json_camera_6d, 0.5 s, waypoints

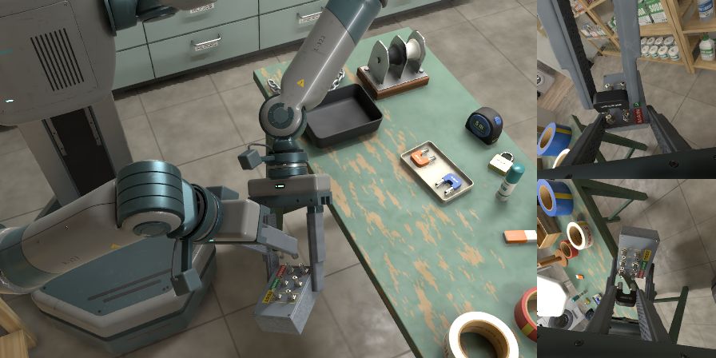R 12 98 795, 55 30 78, -83 7 56, 34. L 42 162 847, 7 100 -2, -83 7 56, 70. Camera 905, 0 -60 -80
{"right": {"position": [0.012, 0.098, 0.795], "rotation": [-0.116, 0.952, -0.282, -0.825, 0.065, 0.561], "gripper": 0.034}, "left": {"position": [0.042, 0.162, 0.847], "rotation": [-0.560, 0.026, -0.828, -0.825, 0.069, 0.560], "gripper": 0.070}}

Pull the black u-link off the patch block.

{"right": {"position": [-0.031, 0.060, 0.775], "rotation": [0.100, 0.864, -0.493, -0.805, 0.362, 0.470], "gripper": 0.000}, "left": {"position": [0.077, 0.116, 0.887], "rotation": [-0.306, 0.088, -0.948, -0.927, 0.197, 0.318], "gripper": 0.060}}
